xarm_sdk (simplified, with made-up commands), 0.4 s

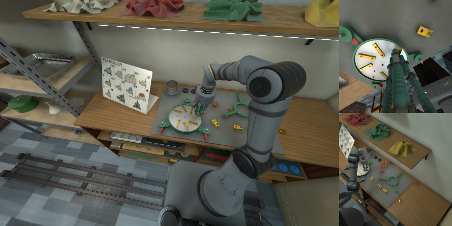R 470 75 88, 0 -1 -100, 9 -100 1, 19. Base. Camera 12 183 675, 58 11 -81, 18 -98 0
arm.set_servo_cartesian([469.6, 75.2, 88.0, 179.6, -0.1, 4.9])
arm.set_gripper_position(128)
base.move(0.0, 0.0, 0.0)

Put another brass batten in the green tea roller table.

arm.set_servo_cartesian([466.1, 95.1, 73.9, 180.0, -0.1, 5.7])
arm.set_gripper_position(64)
